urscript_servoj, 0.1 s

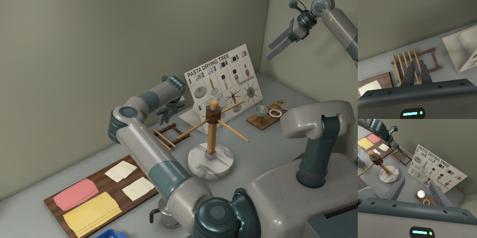R joints 98 48 -61 76 -79 90 -20, 734 -310 415, 37 49 -79, 80 -60 0, 85. L joints 97 20 -105 74 -103 68 68, 823 125 116, 41 6 -91, 15 -99 1, 18. Torso joints 653. Base. Camera -448 525 1156, 74 -27 -61, -35 -94 -1
servoj([1.7132, 0.8291, -1.0562, 1.3182, -1.3776, 1.5791, -0.3446]) # right
rq_move(87) # right
servoj([1.6922, 0.3433, -1.8386, 1.2860, -1.7993, 1.1887, 1.1782]) # left
rq_move(220) # left
set_torso([0.653])
set_base([0.000, 0.000, 0.0000])

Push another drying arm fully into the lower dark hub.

servoj([1.7131, 0.8296, -1.0556, 1.3191, -1.3767, 1.5790, -0.3443]) # right
servoj([1.6288, 0.2700, -1.8518, 1.1436, -1.8105, 1.2000, 1.2666]) # left
set_base([0.000, 0.000, -0.0002])
